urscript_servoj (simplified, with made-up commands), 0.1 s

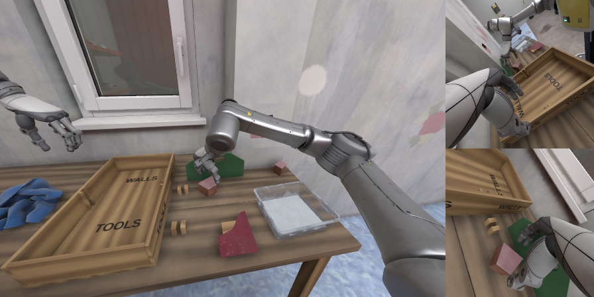R joints 84 45 -54 105 -115 85 -142, 595 -28 898, 11 -17 -98, 84 54 0, 74, tips 11 6 134, 25 96 136, 7 96 135, -11 44 71. L joints 102 80 -77 73 142 -97 -66, 605 405 1045, 0 0 -100, 3 100 0, 56, tips 13 -15 134, 25 -87 136, 7 -87 135, -11 -43 71. Torso joints 508. Base. Camera 146 -12 1237, 88 -14 -45, -15 -99 0
right: servoj([1.4609, 0.7935, -0.9508, 1.8368, -2.0141, 1.4830, -2.4798])
right: rq_move(74)
right: set_thumb([0.011, 0.006, 0.134])
right: set_index([0.025, 0.096, 0.136])
right: set_middle([0.007, 0.096, 0.135])
right: set_ring([-0.011, 0.044, 0.071])
left: servoj([1.7792, 1.3907, -1.3364, 1.2699, 2.4754, -1.6915, -1.1452])
left: rq_move(117)
left: set_thumb([0.013, -0.015, 0.134])
left: set_index([0.025, -0.087, 0.136])
left: set_middle([0.007, -0.087, 0.135])
left: set_ring([-0.011, -0.043, 0.071])
set_torso([0.508])
set_base([0.000, 0.000, 0.0000])

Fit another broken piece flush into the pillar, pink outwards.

right: servoj([1.4286, 0.7885, -0.9733, 1.8546, -2.0510, 1.4593, -2.4622])
right: rq_move(73)
right: set_ring([-0.011, 0.044, 0.070])
left: rq_move(118)
left: set_thumb([0.012, -0.014, 0.134])
left: set_middle([0.007, -0.086, 0.136])
